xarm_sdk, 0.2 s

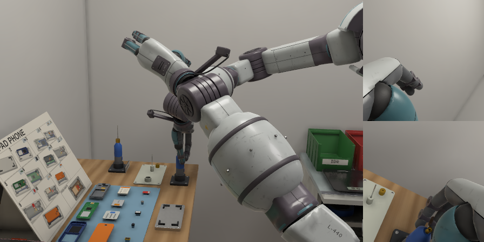R 630 -279 96, 0 -1 -100, -11 -99 1, 16, tips 13 40 152, 34 80 155, 8 74 153. L 632 106 516, 16 -99 0, -89 -14 -43, 119, tips 21 14 152, 30 -130 154, 6 -130 154. Base. Camera 423 1155 630, 14 -95 -27, -99 -15 2
right.set_servo_cartesian([629.9, -278.9, 96.0, 179.6, -0.2, -6.5])
right.set_gripper_position(117)
right.move_thumb(12.7, 40.1, 151.8)
right.move_index(34.5, 79.8, 154.7)
right.move_middle(8.4, 73.8, 152.8)
left.set_servo_cartesian([631.8, 106.1, 516.5, -89.6, -64.7, -171.2])
left.set_gripper_position(850)
left.move_thumb(21.4, 13.5, 151.9)
left.move_index(29.9, -129.6, 153.6)
left.move_middle(5.8, -130.1, 154.5)
base.move(0.0, 0.0, 0.0)

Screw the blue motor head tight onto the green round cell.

right.set_servo_cartesian([634.4, -278.7, 97.1, 179.6, -0.2, -7.0])
right.set_gripper_position(125)
right.move_thumb(12.9, 39.4, 151.7)
right.move_index(34.5, 80.8, 154.7)
right.move_middle(8.3, 74.4, 152.5)
left.set_servo_cartesian([632.8, 106.0, 515.9, -89.6, -64.8, -171.2])
base.move(-0.1, 0.0, 0.0)
